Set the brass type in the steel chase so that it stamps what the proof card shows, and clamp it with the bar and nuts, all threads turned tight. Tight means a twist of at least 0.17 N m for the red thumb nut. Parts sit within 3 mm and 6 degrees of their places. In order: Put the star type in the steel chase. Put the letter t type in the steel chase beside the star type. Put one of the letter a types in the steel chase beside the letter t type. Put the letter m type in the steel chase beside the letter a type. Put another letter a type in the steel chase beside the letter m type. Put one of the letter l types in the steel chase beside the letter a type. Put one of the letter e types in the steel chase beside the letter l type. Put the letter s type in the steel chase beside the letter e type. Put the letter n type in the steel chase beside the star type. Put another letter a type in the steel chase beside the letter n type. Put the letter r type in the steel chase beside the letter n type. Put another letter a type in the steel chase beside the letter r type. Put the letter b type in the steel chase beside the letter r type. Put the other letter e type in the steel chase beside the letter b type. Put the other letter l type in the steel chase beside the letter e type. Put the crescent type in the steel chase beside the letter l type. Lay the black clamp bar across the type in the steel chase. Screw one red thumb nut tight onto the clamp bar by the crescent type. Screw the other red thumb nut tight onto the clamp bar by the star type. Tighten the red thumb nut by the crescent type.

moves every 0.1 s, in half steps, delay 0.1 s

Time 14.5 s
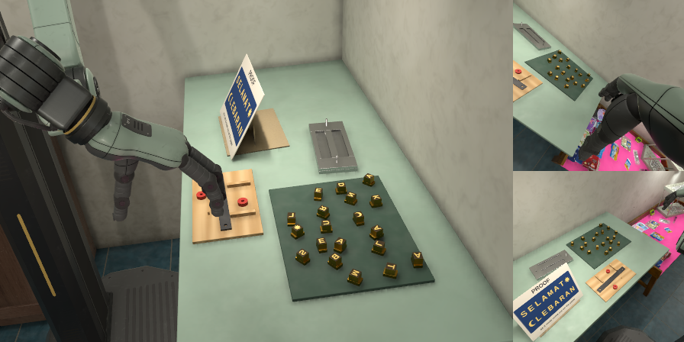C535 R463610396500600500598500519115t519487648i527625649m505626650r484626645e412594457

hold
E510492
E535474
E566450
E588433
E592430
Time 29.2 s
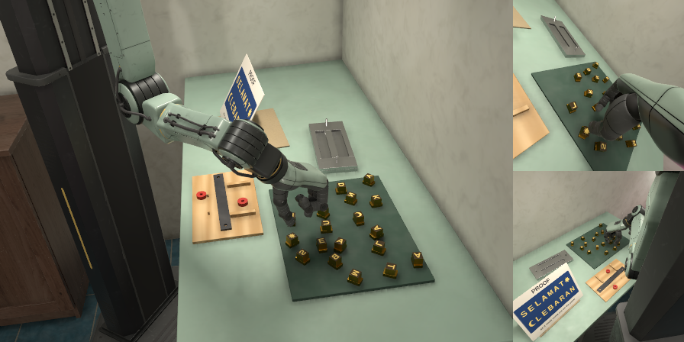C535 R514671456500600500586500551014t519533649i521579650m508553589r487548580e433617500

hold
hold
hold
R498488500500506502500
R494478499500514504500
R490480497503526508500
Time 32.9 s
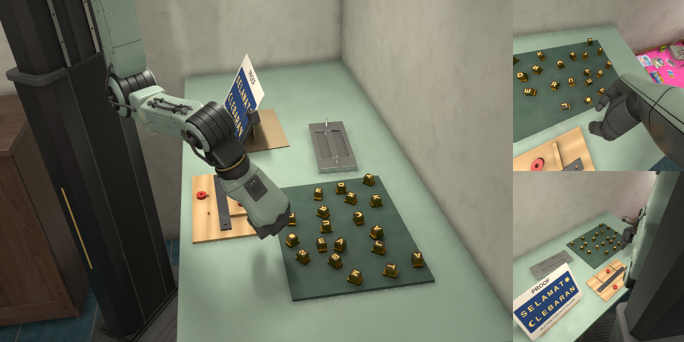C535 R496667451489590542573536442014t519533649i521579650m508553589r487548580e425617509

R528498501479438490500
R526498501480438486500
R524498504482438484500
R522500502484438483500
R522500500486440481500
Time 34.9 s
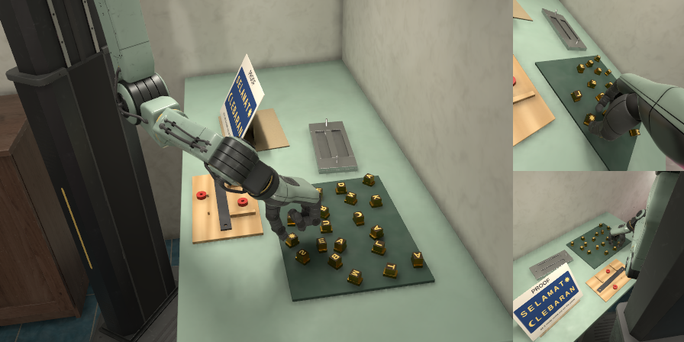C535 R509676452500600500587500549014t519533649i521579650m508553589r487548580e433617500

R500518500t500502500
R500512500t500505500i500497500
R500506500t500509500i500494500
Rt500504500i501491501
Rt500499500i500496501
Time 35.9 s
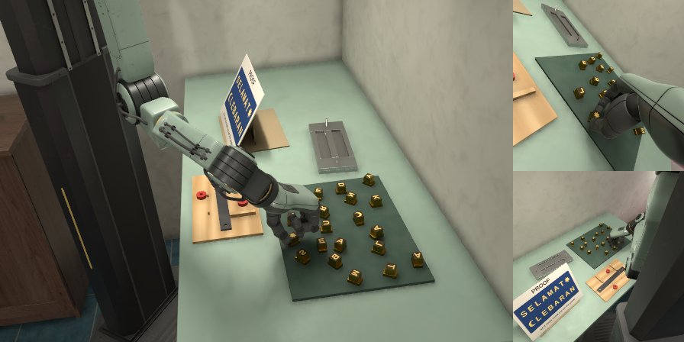C535 R509680452501600500588499548004t520540647i521574649m508553586r487548576e432617500

R500486500m500500496r500500497
R500468502m500500496r500500497
R507454511t500508498m500500496r500501497
R517446526502504500500
R534456555502508500500m500500497r500501497
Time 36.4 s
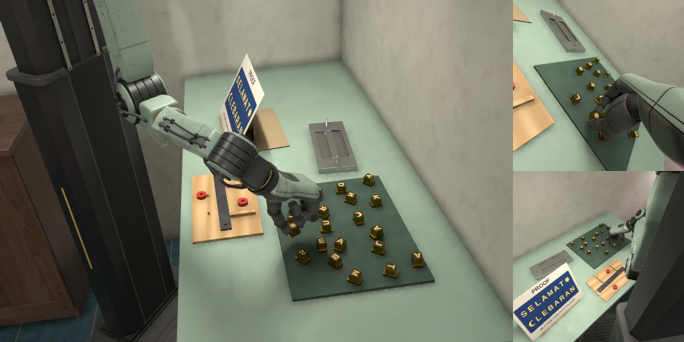C535 R510672454501600500588499548004t519540648i521573649m508553580r487549571e432617501

R548472582502512498500
R554488597502514498500t501508498m500501497r500501497
R554494599502514498500
R550498597502514496500
R546500596503514494500r500501499
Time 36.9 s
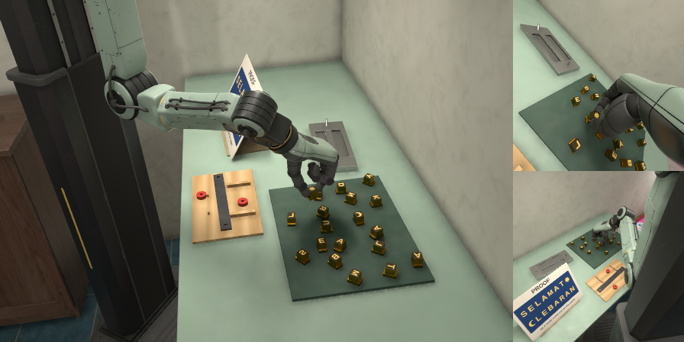C535 R523666478501600500593499537005t519540648i521574649m508554576r487550568e425617507

R544500594503514494500
R541500592502514496500
R539500593502514496500
R536500595502514496500
R534500595502514496500
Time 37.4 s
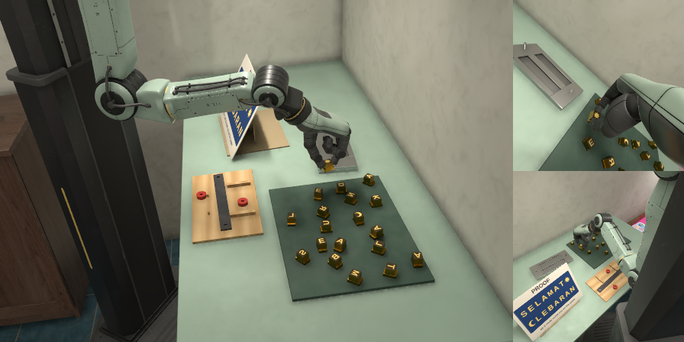C535 R534667504504600501597496524005t519540648i521574649m508554576r487551567e420617507

R532500595503512494500
R530500596503512494500
R528498598502514496500
R526498602502514496500
R525500604502514496500
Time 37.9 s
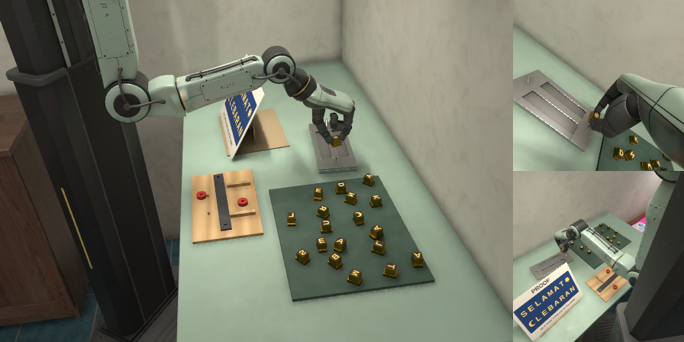C535 R542666531507600501599493511005t519540648i521574649m508554576r487551567e423617504

R521500604502514498500
R518500599502514498500
R513502587502512498500
R509508571502510498500
R506514558502508498500
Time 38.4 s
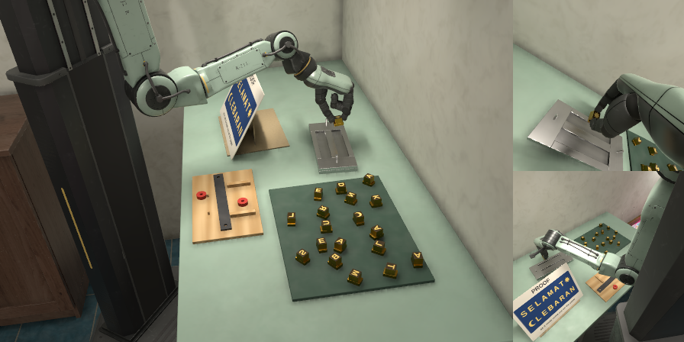C535 R547667557510600500599490498005t519540648i521574649m508554576r487551567e435617509

R504518536
R502518516
R500514504
R500506500
hold
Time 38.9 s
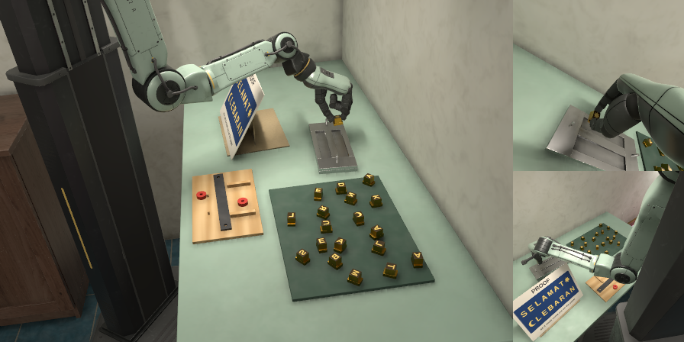C535 R547671564511599500599489495005t519540648i521574649m508554576r487551567e439616513

R500500500500502500500
hold
hold
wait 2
R498500498
R498504498
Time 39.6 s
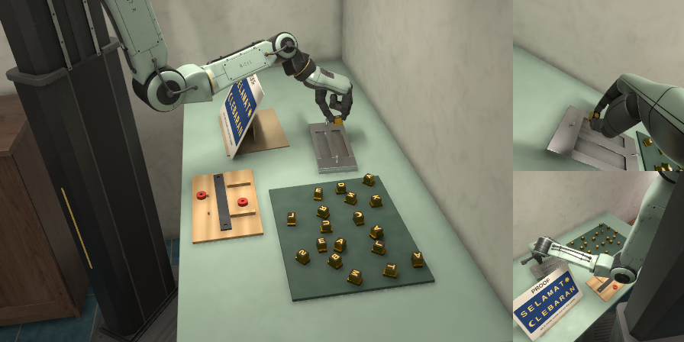C535 R547672564511599500599489494005t519540648i521574649m508554576r487551567e440616513

R496508498
R496510500
R498510500
R500510500
R500510502
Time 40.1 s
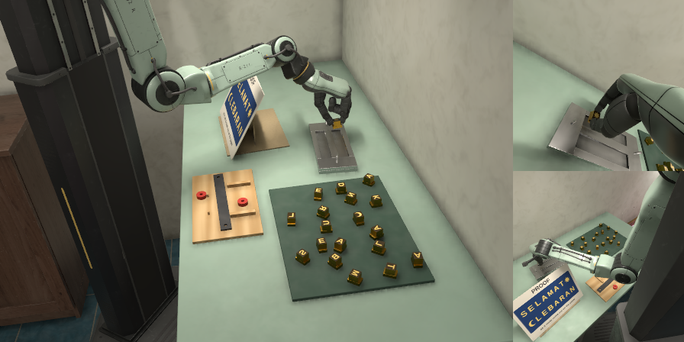C535 R547674564511599500599489494005t519540648i521574649m508554576r487551567e439616512

R500510502
R500510500
R498510500
R498508500500500502500
R498506500501500506500
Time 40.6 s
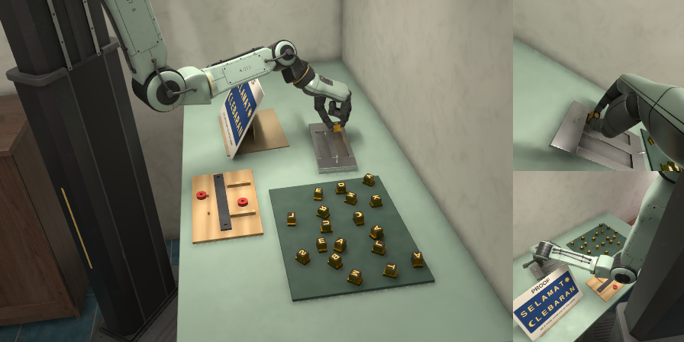C535 R546677564510599500599490494005t519540648i521574649m508554576r487551567e439616513

R502506502501500510500
R504506502499498512500
R504506504499500512500
R504504504501500508500
hold
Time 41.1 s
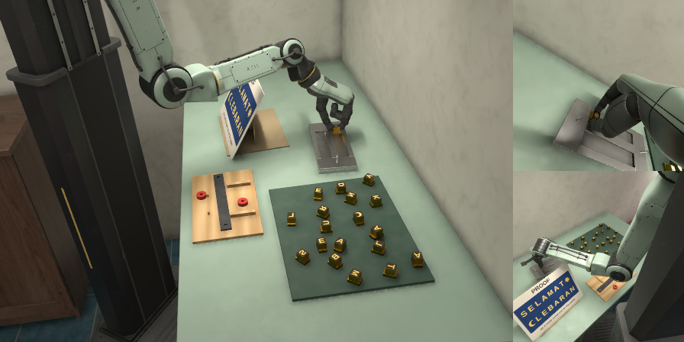C535 R547679565501600500600499494005t519540648i521574649m508554576r487551567e443616515

hold
Rt501508498i501494499
R500500500t500504499i500497499
Rt500499500i500500499
Ri500500499
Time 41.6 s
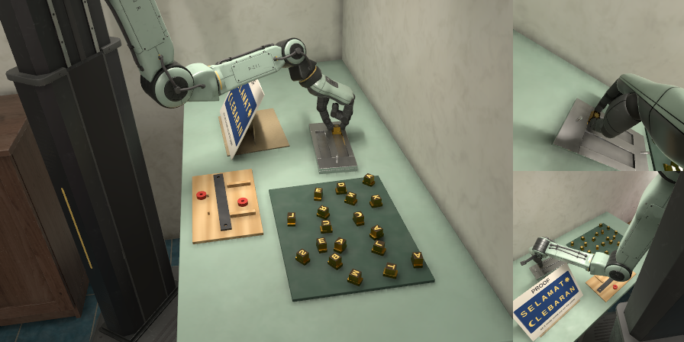C535 R547679565500600501600500495005t519540648i521574650m508554576r487551567e444616515

Rt500499500i500501500
Rt500499500
Rt500498500i500502500
R500488500
R500472500i500501500
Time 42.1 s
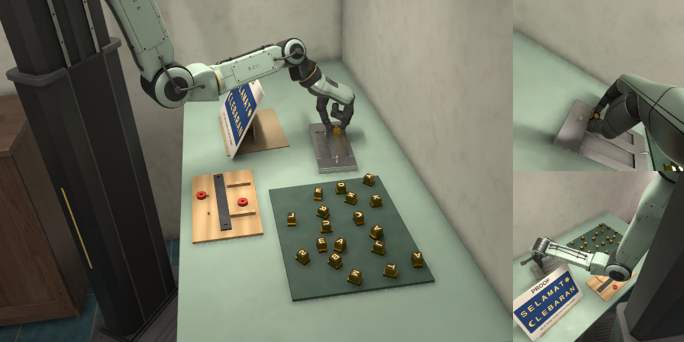C535 R547679565501600501600500495009t519537648i521576649m508554576r487551567e444616515

R500460484500502500500t501497500m500499506r500498505
R500452460500504500500i500501501m500499507r500498506
R503458429500506500500i499502501r500499506
R504470403500508502500m500497505r500499507
R503484385498510502500t500499500m500498505r500499506
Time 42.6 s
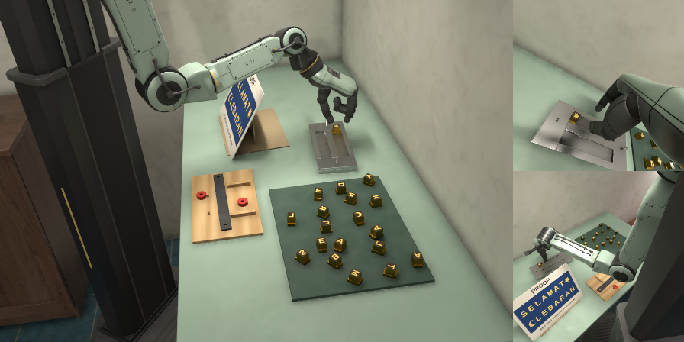C535 R547668553501600501600499491013t520534648i521579650m508553582r487549573e441616512

R504494381498510500500r500499505
R504498381498510500500m500500503
R504500381498510500500m500501502
R504500381498510498500
R504502379498512500500m499501502
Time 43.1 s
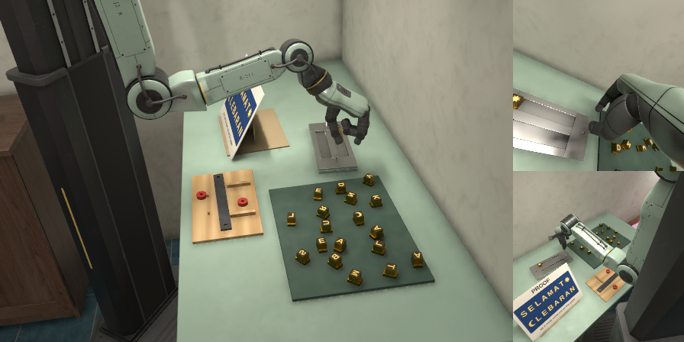C535 R549666521500600501598500482013t520533648i520579650m508551588r487548579e435617506

R504502379498512500500m499501502
R506500381498510500500
R506500381498510500500
R504500381498512500500
R504500381498512498500
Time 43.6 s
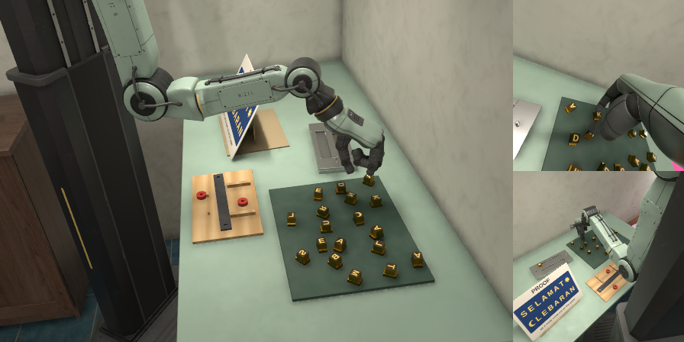C535 R551666487500600501596501472013t520533648i520579650m508552590r487548579e436617504

R506500381498510498500
R504502379498510500500
R504500381498510500500
R504500381498512500500
R505500385498512500500
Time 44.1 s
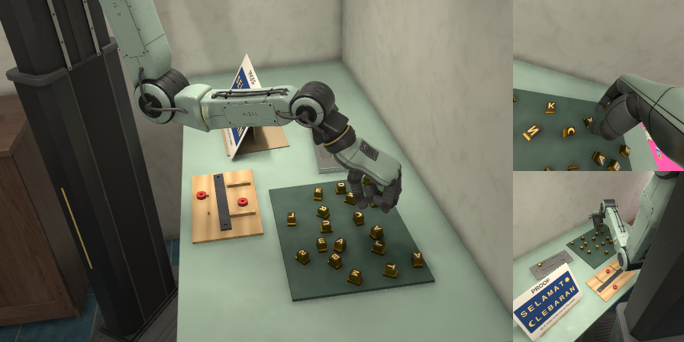C535 R553667454500600501593500463013t520533648i520579650m508552590r487548579e444616498

R506500395498510500500
R505502405498508500500
R504508421498506500500
R502514438498506500500
R502518462
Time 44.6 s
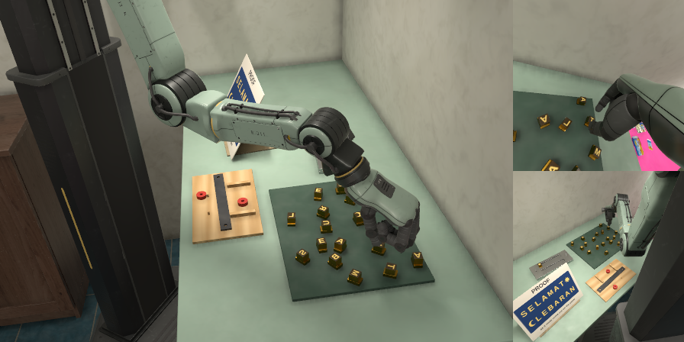C535 R555668428500600501590500456013t520533648i520579650m508552590r487548579e455612487

R500522482
R500516496
R500506500
hold
hold
R503508506500502500500
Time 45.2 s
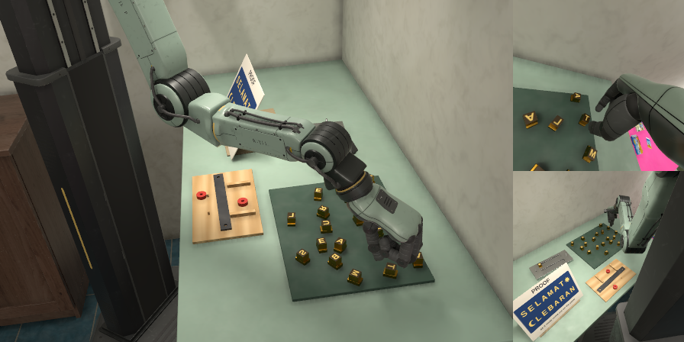C535 R555672424500600500589500455013t520533648i520579650m508552590r487548579e457611484

R505518512
R505524512
R503526508
R502524502
R500518500i500498500
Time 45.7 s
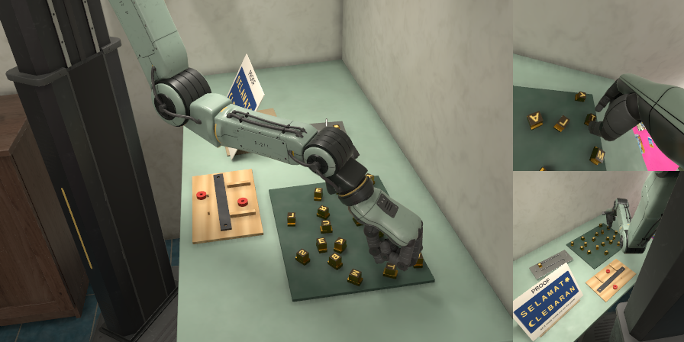C535 R556677426500600501589500454013t520533648i520579650m508552590r487548579e457611485

R500510500t500504501i501494500
R498508500t500507501
Rt500510500i501494500
R500500500t500505500i501494500
Rt500502499i500497499
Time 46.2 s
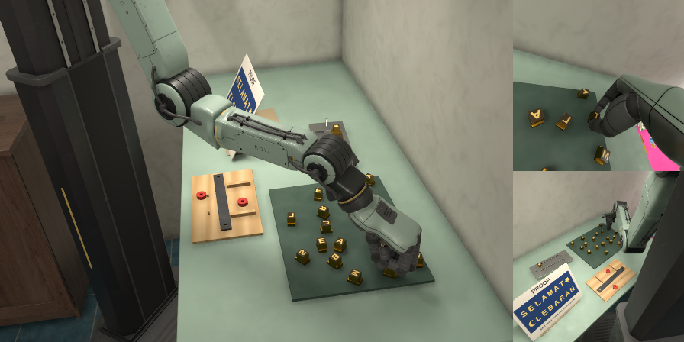C535 R556680426500600501589500454006t520538649i521574651m508552590r487548579e457611485

Rt501506498i501494498m500500498r500500499
Rt501510497i501491497m500500496r500500496
Rt501511497i501490497
R500496500t501512497i501489497m500500496r500500496
R500484500m500500496r500500497
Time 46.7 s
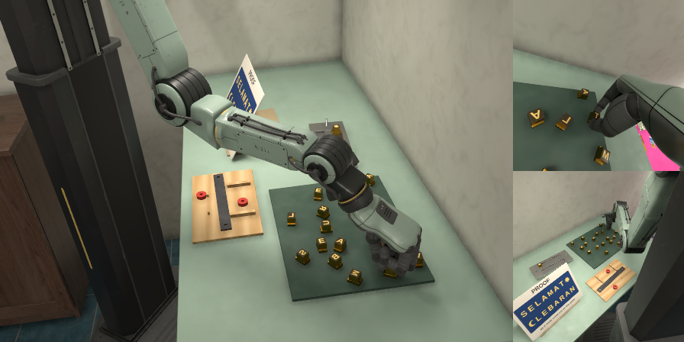C535 R556680426500600501589500454004t520539649i521572650m508552586r487548576e457611485

R500468502r500500497
R499454514t501511497m500500496r500501497
R497446534500498500500
R497456569500494498500m500500496r500501497
R496474597500490498500
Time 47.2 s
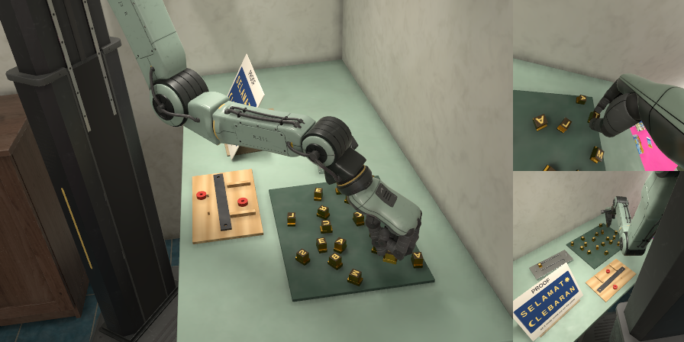C535 R556670429501600500589500454004t519539649i521572650m508553581r487549572e455612487

R495488613500488498500m500500497r500501497
R496496617500488498500m500501497
R496500617500490498500
R494500617500490498500r500502499
R494500617502488498500
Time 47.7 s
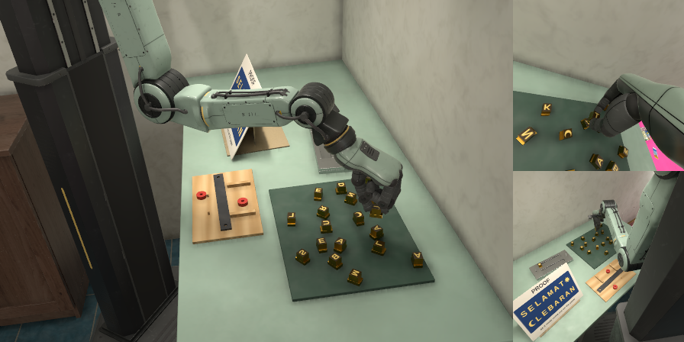C535 R554666459503600499593497463004t519539649i521572650m508554576r487550568e443616499

R494500617502488498500
R495500615502488498500
R495500615502488498500
R496502617502490498500
R496500617502490498500
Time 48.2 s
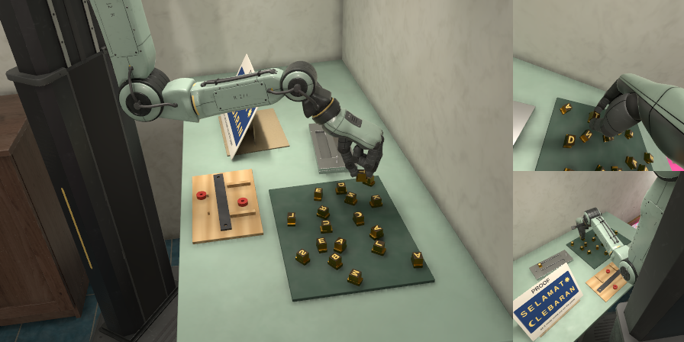C535 R551666491505600499596495473005t519539649i521572650m508554576r487552567e433617505

R494500615502488498500
R494500615502488496500
R496500617502488496500
R496500617502488498500
R495500613502490498500
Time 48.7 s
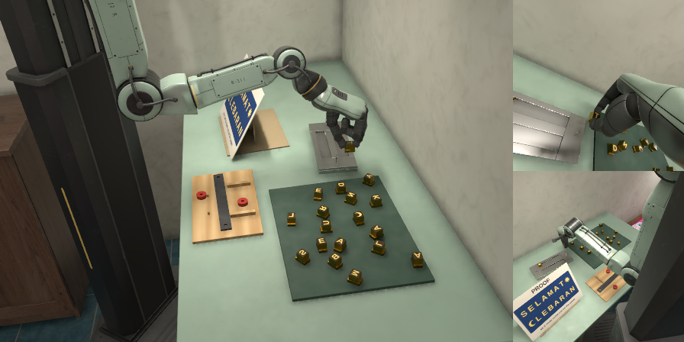C535 R549666524509600499598491483005t519539649i521572650m508554576r487552567e430617506

R495500609502490498500
R496504597502490500500
R496506585502492500500
R497512569502492500500
R499518552502494500500
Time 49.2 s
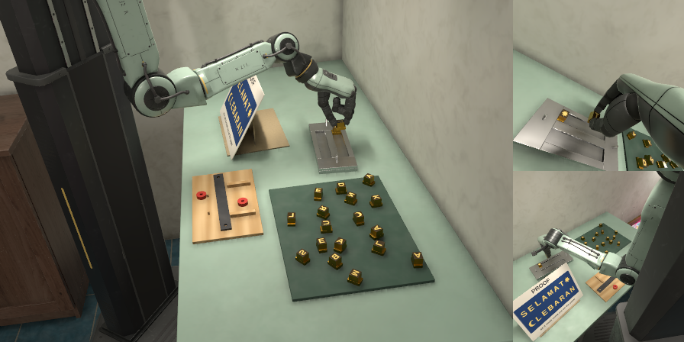C535 R547667552510599499599490492005t519539649i521572650m508554576r487552567e436617509

R499522530
R499522510
R500512502
hold
hold
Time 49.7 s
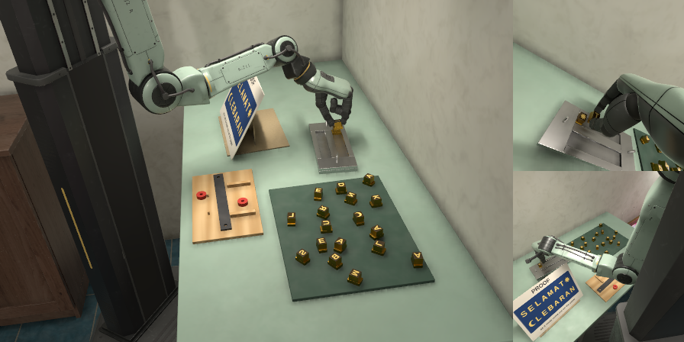C535 R547672560510599500599490494005t519539649i521572650m508554576r487552567e438617511

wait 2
R500502498
R500506498
R498508500
R498510500
R500510500
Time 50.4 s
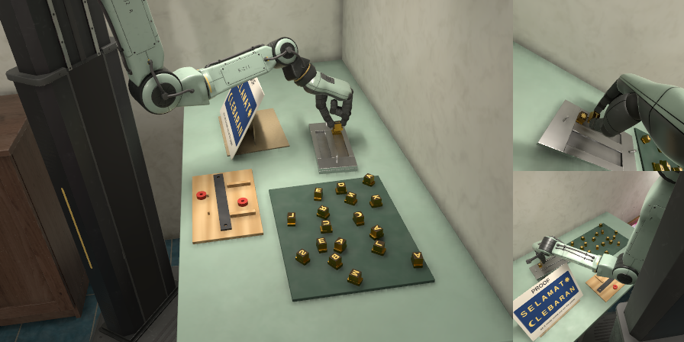C535 R547673560510599501599490494005t519539649i521572650m508554576r487552567e438617511

R500510502
R500510502
R500510500
R500508500
R498506500500500502500
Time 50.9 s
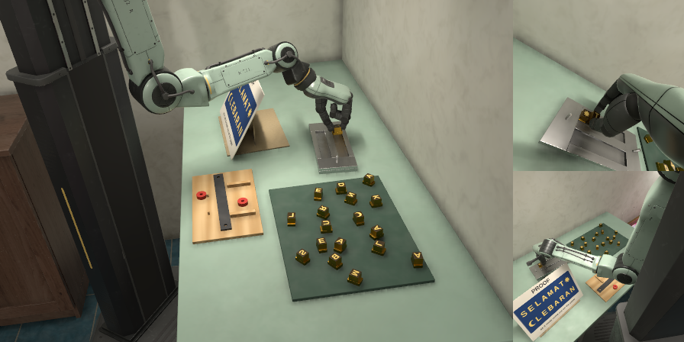C535 R547676560510599500599490494005t519539649i521572650m508554576r487552567e438617511

R498506500501500506500
R502508502499500512500
R504508504499500514500
R504506504501500510500
R502502502501500506500
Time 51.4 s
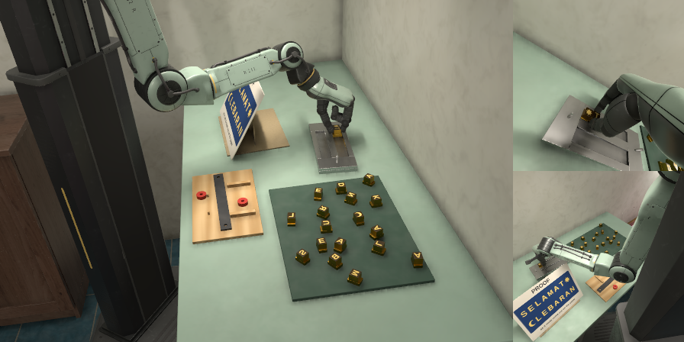C535 R547679560503600500600497494004t519540649i521573651m508554576r487552567e441616513

R500500502
hold
hold
R500500500t501508498i501491497
Rt500503499i500497499
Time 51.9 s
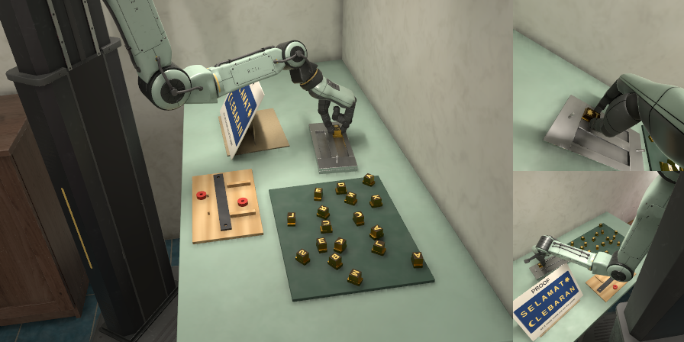C535 R547679561500600500600500494004t519540649i521573651m508554576r487552567e443616514

Rt500499500i500501500
hold
Rt500499500i500501500
hold
Rt500497500i499503500
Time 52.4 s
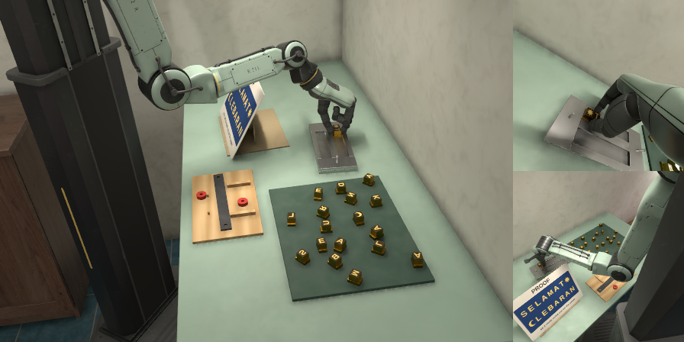C535 R547679561500600500600500494007t519538649i521575651m508554576r487552567e443616514

Rt501494500i499506500m500499503r500498503
Ri500505500m500500505r500497507
Rt501498500m500497507r500497508
Ri500500499m500499508r500498507
Rm500501505r500499505
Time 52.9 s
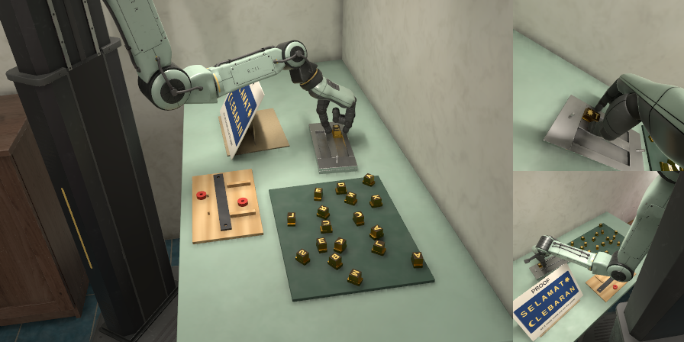C535 R547679561500600500600500494014t520532649i521580651m508551582r487549575e443616514

R500498500m500502504r500500504
R500484500m500500503
R500468498500502500500m500500503
R500458482500512500500
R500452464502524500500
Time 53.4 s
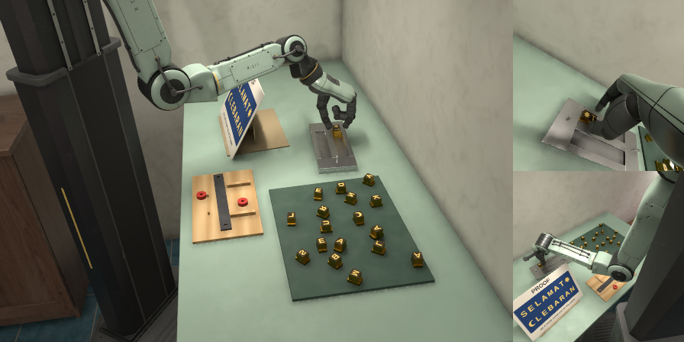C535 R547674560500600501600500492014t520533649i521580650m508552588r487548579e442616513

R502462441502542500500m500500501
R502476423502556500500
R504486415504562500500
R503494413504564500500
R503498411502564500500
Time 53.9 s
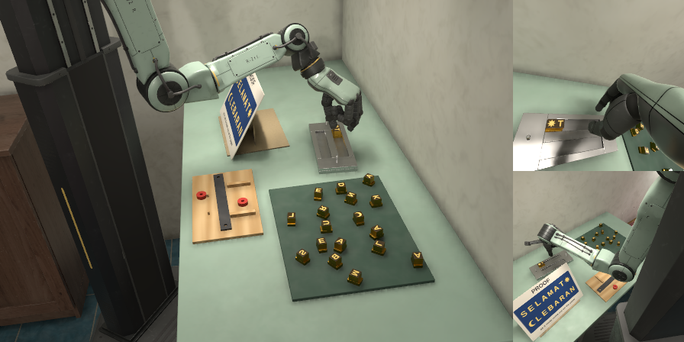C535 R548666541502600504586500448014t520533649i521580650m508552589r487548580e442616512

R501500411502566498500
R501500411500566498500
R503500411500564498500
R503500413500564498500
R501502411500566498500
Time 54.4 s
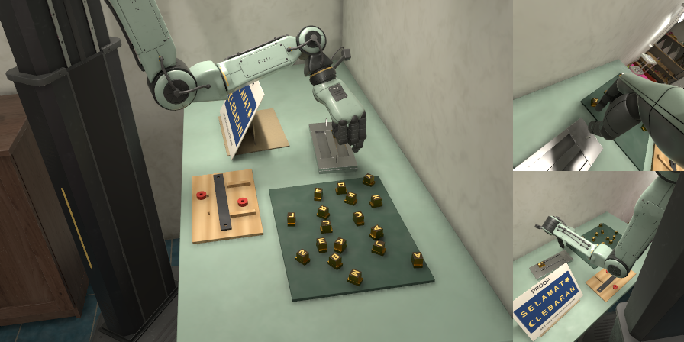C535 R549666517507600505540502408014t520533649i521580650m508552589r487548580e447615512

R503500411500566496500
R503500413498566496500
R503500413498564498500
R503500413498564498500
R503500413498566496500
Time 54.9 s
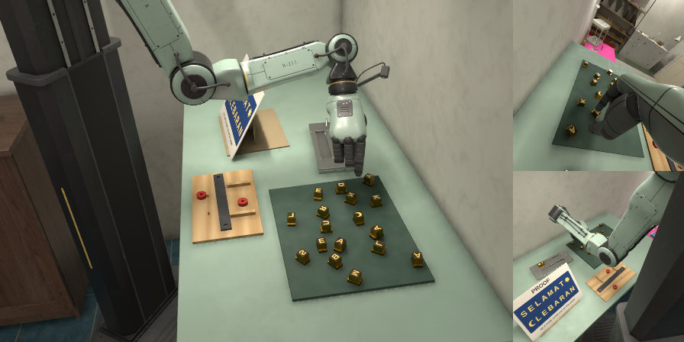C535 R551667493512599500479502402014t520533649i521580650m508552589r487548580e459612511

R503500413498566496500
R502500415498562498500
R502500417496560498500
R503502427496556498500
R504504437498548498500
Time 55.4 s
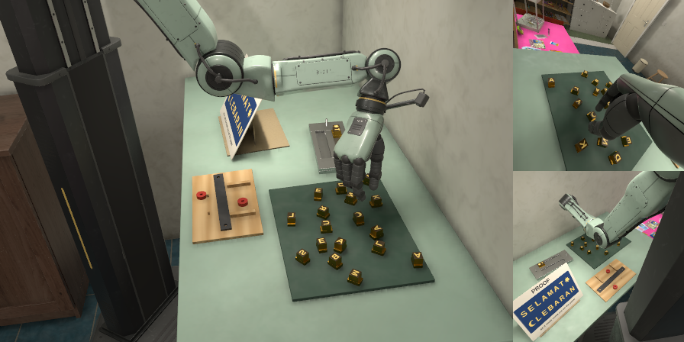C535 R552667469512599490427502431014t520533649i521580650m508552589r487548580e477605504

R503510449498538498500
R502516460498528500500
R500520476498518500500
R499520490
R500514498500502500500
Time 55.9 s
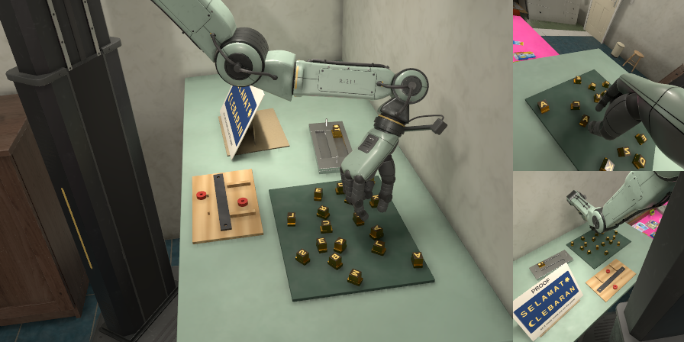C535 R552671458509598485411501455014t520533649i521580650m508552589r487548580e489597497

hold
hold
hold
R503508492
R509518485
R509522485
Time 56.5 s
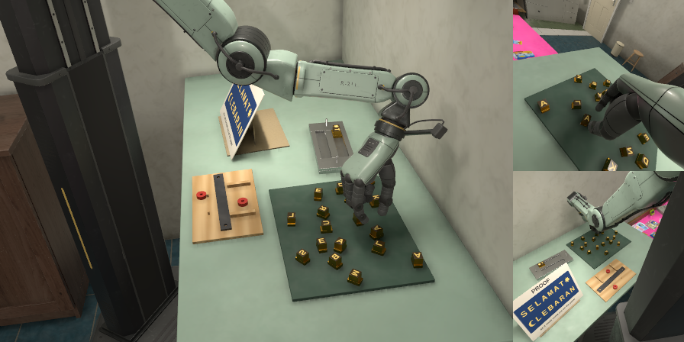C535 R553673457509598485411502455014t520533649i521580650m508552589r487548580e491595496

R507522489
R501520494
R500514498t500502500
R498510500t500506500i500496501
R500506500t500509500i501493501
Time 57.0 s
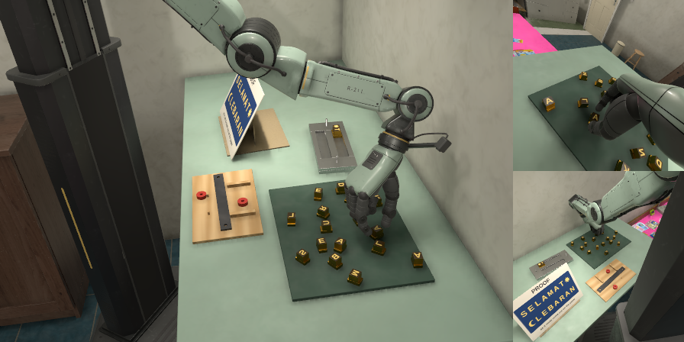C535 R554679455509599485411501455014t520533649i521580650m508552589r487548580e496591494

Rt500505500i501490500
R500502500t500499500i501494500
Rt500503499i500496499
Rt501508498i501493498m500500498r500500499
Rt501512497i501490497m500499496r500500496
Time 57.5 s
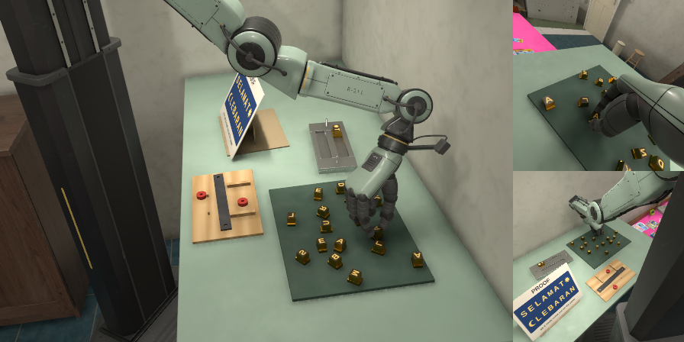C535 R554680455509598485411501455006t520538649i521573651m508552589r487548580e496591494

Rt501513496i502490496
R500496500t501512497m500500496r500500496
R500484500t501511497i502489497m500500496r500500497
R500468502500498500500m500500496r500500497
R499456512500492500500m500500496r500501497
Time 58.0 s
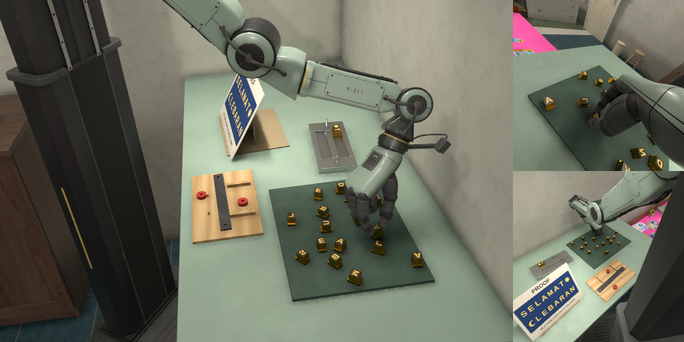C535 R554678455509598485411502455003t520540649i522573650m508552584r487549574e495592494

R498448522500482500500
R496458543498468500500m500500496r500501497
R494474563498452502500
R494488577498442502500m500501497r500501497
R494494583496438502500
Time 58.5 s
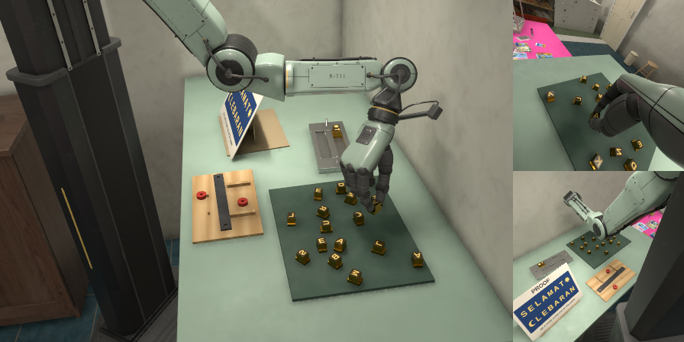C535 R553667464512599488424501434003t520540649i521573651m508552578r487550570e482602501

R495498587496436500500
R495500587498434500500m500501499r500501499
R494502585498434500500
R494502585498436500500
R494500585498436500500
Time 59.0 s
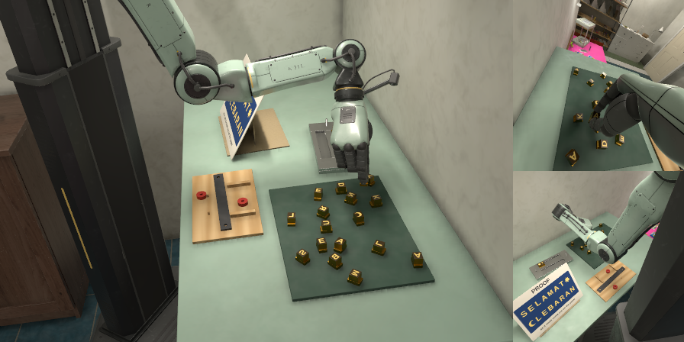C535 R552666488517598494476498403004t520540649i521573651m508554576r487551568e460612510

R494500585498434498500
R496500583498434498500
R496500583500436498500
R496500585500436498500
R494502585500434498500
